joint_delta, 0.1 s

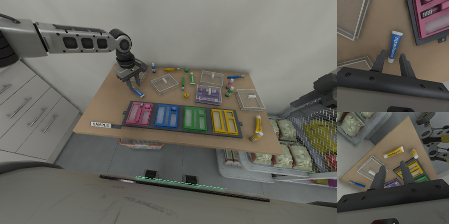R joints 131 87 -129 113 -81 83 141, 366 -377 137, 7 16 -98, -91 42 0, 36. L joints 93 39 -111 83 95 -72 -82, 506 225 35, 0 0 -100, -82 57 1, 35. Torso joints 393. Base. Head 7 56. Camera 110 8 432, 55 7 -83, 12 -99 0

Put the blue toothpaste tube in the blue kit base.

L481495498491490515500500 B500500500
